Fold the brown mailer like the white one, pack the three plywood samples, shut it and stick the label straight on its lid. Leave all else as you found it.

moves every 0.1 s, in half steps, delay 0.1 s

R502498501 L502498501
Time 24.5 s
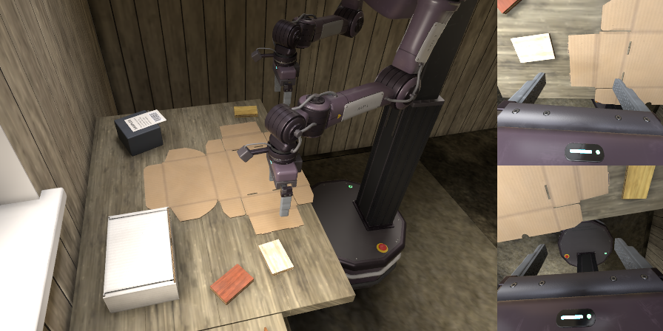C542 R528660507500600500484500599110e588620573 L520666406500600500484500599110e596618457

B501504501
B504514505
R502500501 B508526509
B512538513
B514546516
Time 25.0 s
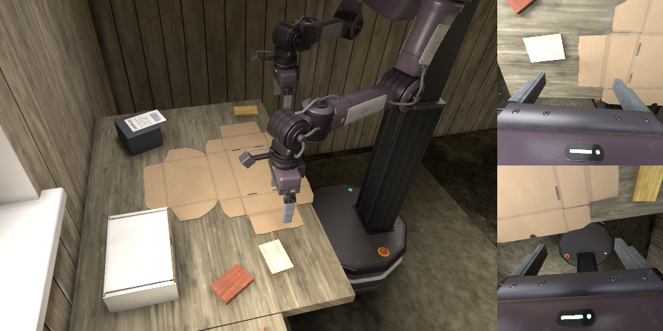C542 R528660498500600500482501598110e586620567 L522666398500600500482501598110e596618451

B515549517
B515548517
B513543515
B510534512
L502494511 B507522508
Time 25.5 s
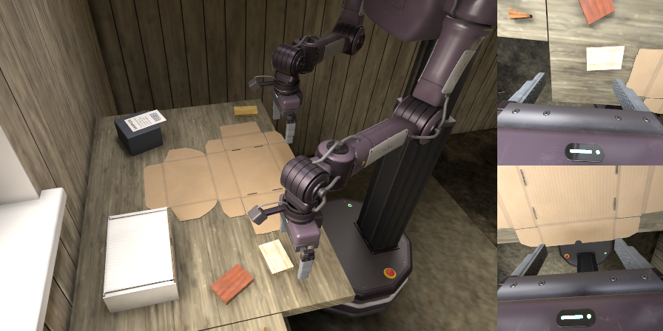C542 R526660464500600501476499597110e581620539 L527667363500600501476499597110e597618423

R501498508 B503509504
hold
hold
hold
hold
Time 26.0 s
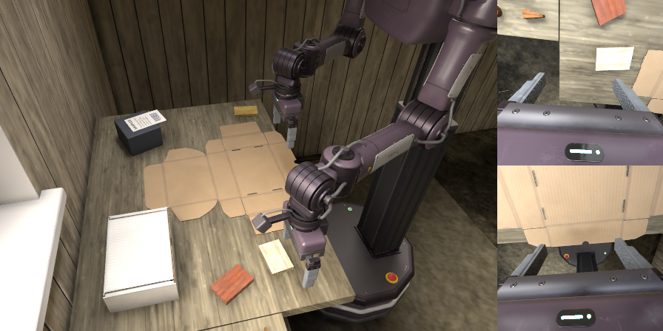C542 R527660461500600500475500597110e580620532 L528666361500600500475500597110e598618417

hold
hold
hold
hold
hold
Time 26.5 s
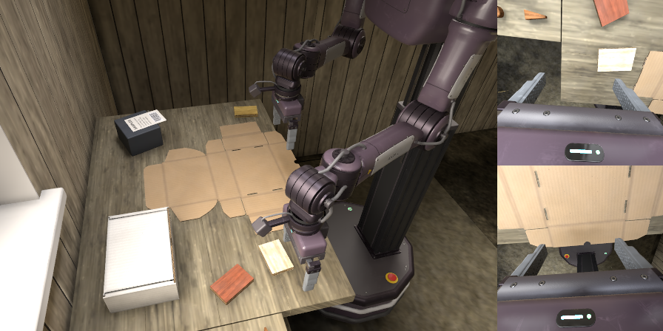C542 R526660460500600500475500597110e580620532 L528666359500600500475500597110e598618417

hold
R500498497499498502500
R491496489498494506500
R480496476497488515500
R470494463495480521500
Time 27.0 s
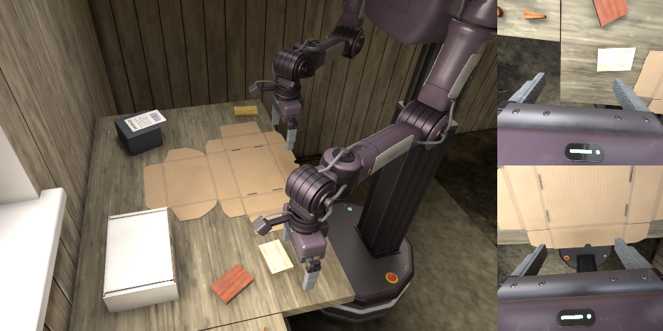C542 R525659458497600499472500596110e579620532 L528666359500600500475500597110e598618417

R462490453491472526500
R459486438489464532500
R458486428489456536500
R460486422487450538500
R466490421490444537500e424476502
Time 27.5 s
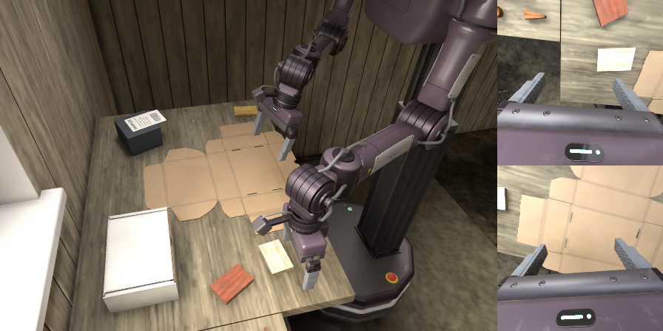C542 R514657441471595486442494582110e566618532 L528666359500600500475500597110e598618417

R474498427491438536500e415466505
R481510437495434531500e415460508
R486524455500432527500e417454509
R487536481506432522500e419446510
R482548512512436514500e420438511
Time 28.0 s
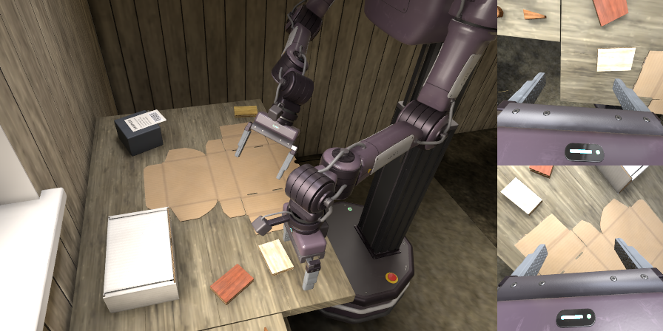C542 R507660424460583461410474536110e544608534 L528666359500600500475500597110e598618417

R472556542518442506500e423432514
R462558573524448500500e429428516
R448552603530456497500e437424516
R437540625531466491500e444422516
R432524638532478486500e452424515
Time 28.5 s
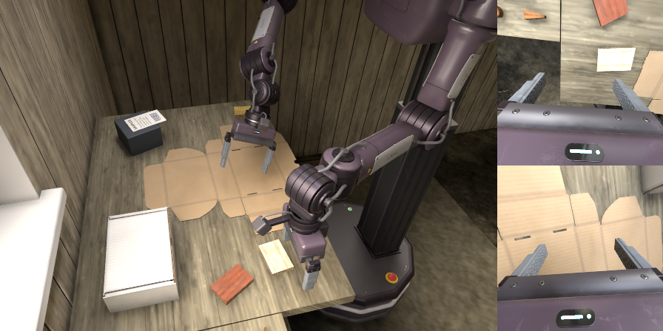C542 R496675442478591464406470483110e524590539 L528666359500600500475500597110e598618417

R432508646532486486500e461428513
R433494644531492485500e469432512
R439482636528500486500e476438510
R448472623524504488500e481446509
R459468604518506488500e485456504
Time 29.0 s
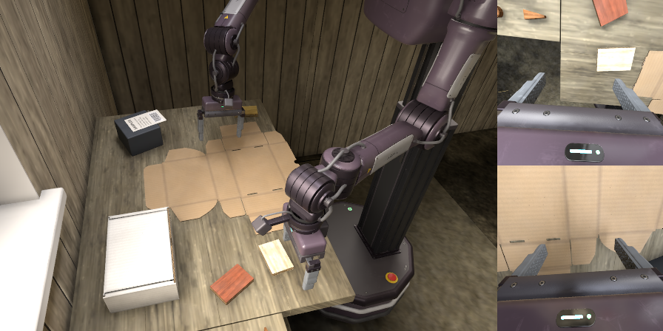C542 R478675480493599489405490470110e514570544 L528666359500600500475500597110e598618417

R468470585514508491500e489464502
R477474562510508493500e494474501
R488482541508504496500e496486495
R496492519
hold
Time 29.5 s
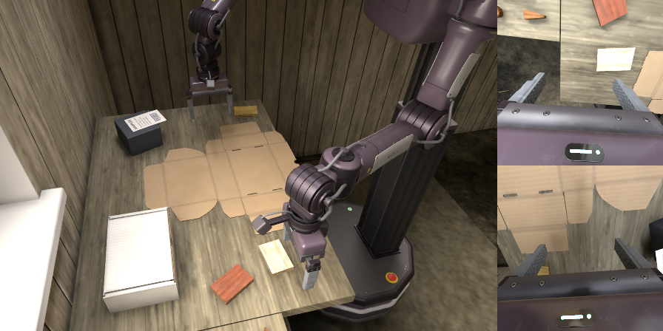C542 R471668498500600500403500474110e512561548 L528666359500600500475500597110e598618417

R503498500500500500500
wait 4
R503498502
hold
R503498502
hold
hold
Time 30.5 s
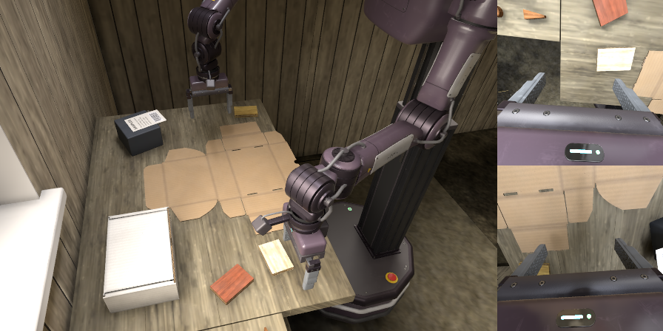C542 R471668498500600500403500474110e512560548 L528666359500600500475500597110e598617417

hold
L500498500499500502500
L493494500496498502500
L484492501492496504500
L474488501489496509500
L465484504485496511500
L454480509482494514500
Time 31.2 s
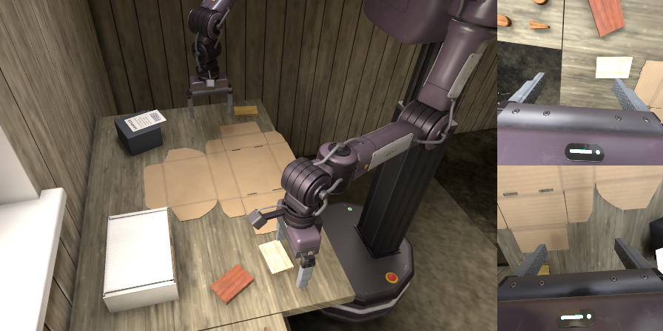C542 R471668498500600500403500474110e512560548 L523665359495600493472505596110e599618416

L445476517482492519500
L435472525481492526500
L427468536483492530500e511502491
L421464554487494535500e514502488
L418462576491496540500e514500491
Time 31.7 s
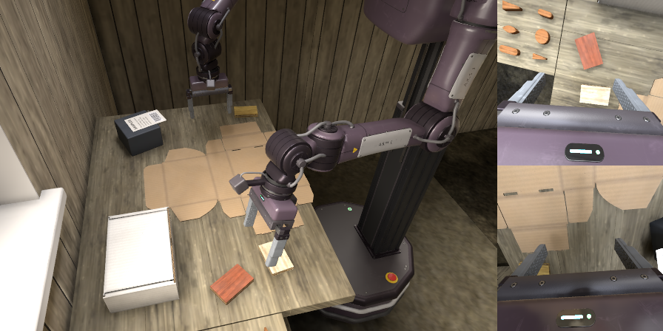C542 R471668498500600500403500474110e512560548 L505657366475594476463514592110e602618415

L413458600497502545500e511500491
L402456622498514543500e499496487
L394462633494534535500e475492480
L393468637488550526500e456486473
L405478641485558521500e446480469
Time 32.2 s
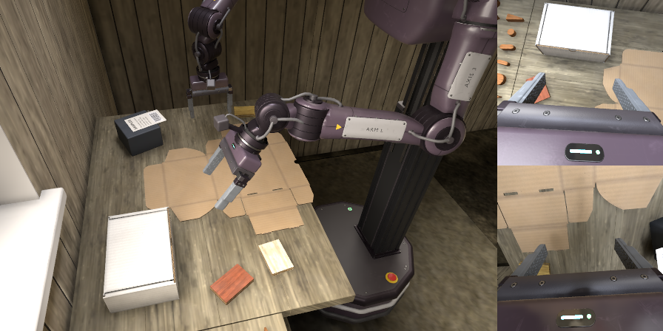C542 R471668498500600500403500474110e512560548 L479647397440577479474506596110e603617411

L424488643482562519500e446476466
L445502641482562514500e446474466
L467516634482562512500e446470466
L488532619483560507500e449466465
L509550600483558503500e451462465
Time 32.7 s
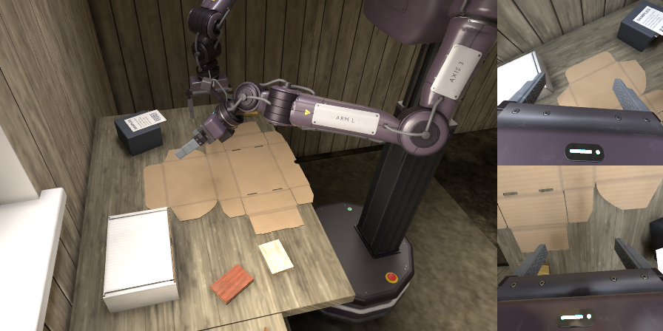C542 R471668498500600500403500474110e512560548 L462648435426566507528522593110e590611401

L527564576482556497500e453460466
L537572554483556493500e453456469
L541560542484554488500e447452474
L539538535483550485500e438444480
L540526519480546483500e435438485
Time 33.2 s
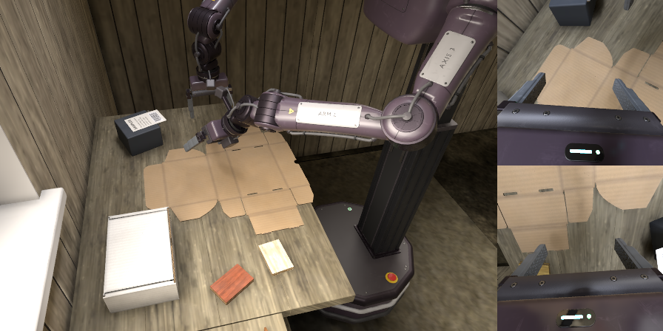C542 R471668498500600500403500474110e512560548 L470665454440573532571531563110e578600392

L544526497480540480500e439436488
L548528471479534475500e447438491
L550526448477528474500e451438492
L546520430477520474500e457440494
L543512417477514474500e465442497
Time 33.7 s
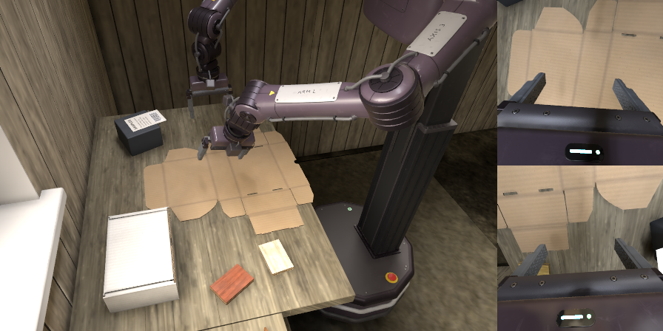C542 R471668498500600500403500474110e512560548 L483672447468590531593522531110e564583387

L540504408476508475500e468446499
L534498406476504478500e473450500
L530492408478502479500e479456502
L528486414481498482500e480460503
L523482423483496485500e483462503
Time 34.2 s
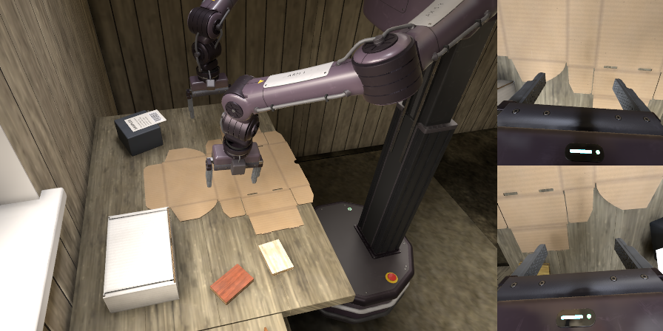C542 R471668498500600500403500474110e512560548 L491673422490599512597507523110e558569385

L521482434485496487500e486472505
L517484446488496489500e487480508
L513486462490498493500
L509490477494498495500
L507494490
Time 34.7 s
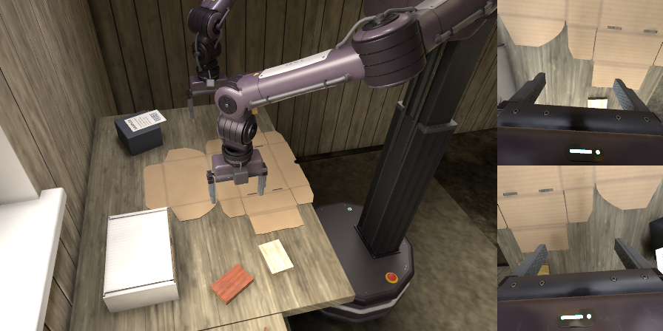C542 R471668498500600500403500474110e512560548 L495669407499600501597501525110e556560384

L502498497
hold
hold
L503498502
R503508502500498500460 L503508502500504500460
R502526501500492500460 L503526502500510500460
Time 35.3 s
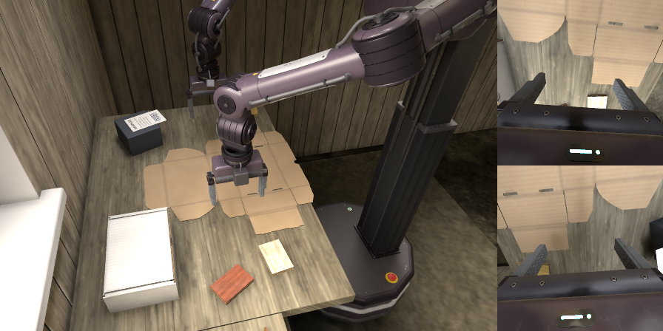C542 R471668498500600500403500474110e512560548 L496669406500600500597500526110e556560384

R503540500500488500460 L503540502500512500460
R502544501500488500500 L502544504500512500500
R502544501499488502460 L502544504499510502460
R503544502499490502460 L505544504499508502460
R503544502500494500460 L503542502499508502460
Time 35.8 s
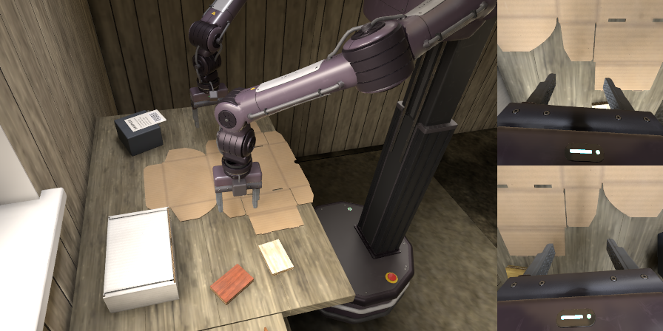C542 R471679498500600500406500465077e513566543 L496679407500600500599500516070e554566388

R502542501500496500460 L503542502500506500460
R503536500500498500460 L503538500500502500460
R502530501502498501466 L503530500
R502522501 L504520501
R504512501499500502500 L503512502
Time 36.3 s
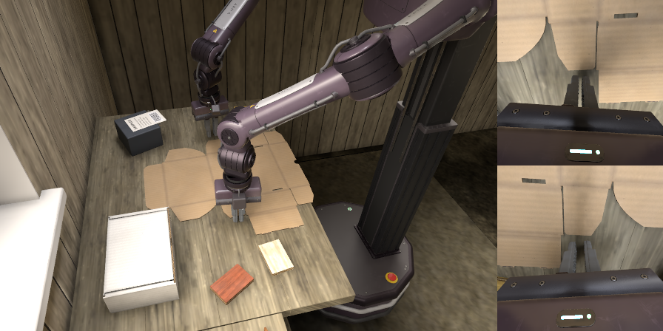C542 R471690498501600500408501461005e515573537 L496690407500600500599500512000e553573395

R506506499 L502508504
R506502492 L500502510
R506502485 L499502519
R508502479 L496502522
R508502479 L496502522
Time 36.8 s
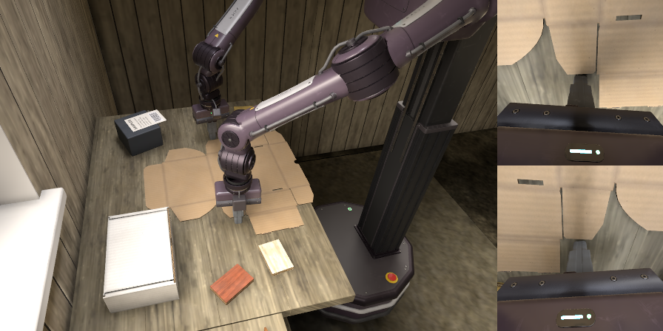C542 R471692497500600501408500461000e516575535 L496692408500600499599500513000e552575397

hold
hold
R507500487493498513500 L497500518499502514500
R507496487490500525500e492486556 L497496518497502528500e521486451
R508494486488504526500 L499494519499498529500
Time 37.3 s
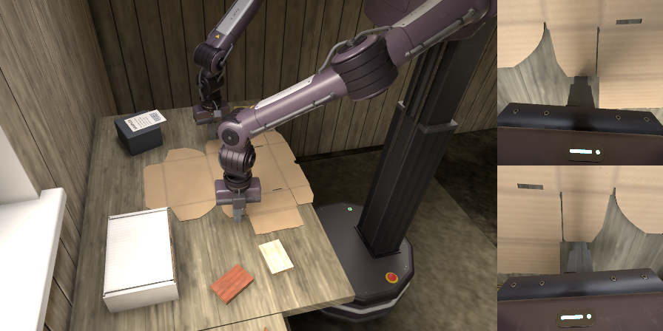C542 R472692496496600501408496461000e516575537 L495692408497600497599504513000e553574395

R509494484488508521500 L499494519500492524500
R509494484487520511500 L499494519504480515500
R511494485488530503500 L500496520509470509500
R511494485490528497500 L502494518512472504500
R509492484493520493500 L502490518511480498500
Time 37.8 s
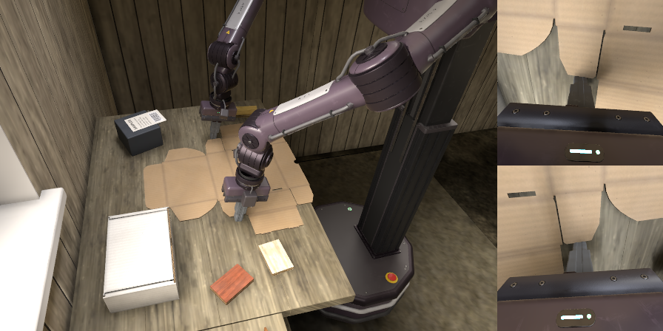C542 R472691497479598497405479477000e516574548 L495691409481598492594521527000e558573386

R507486483497510488500 L499486519510490493500
R508482481499500484500 L499484519509500487500
R508478479500492480500 L496478522508508481500
R509476474501490478500 L494474525510510480500
R509472467498488482500 L491470533509512484500
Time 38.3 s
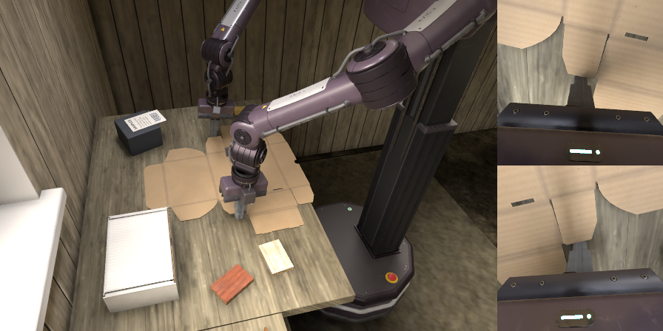C542 R472688496490600500402490484000e515573544 L496688409491599495593510535000e556573389

R512468459495486486500 L490470542510514490500
R515468449490488490500 L487470552514512498500
R519474447487492493500 L489474556518508503500
R519482447484496495500 L489482556516504505500
R517488446482500497500 L487486555516500505500
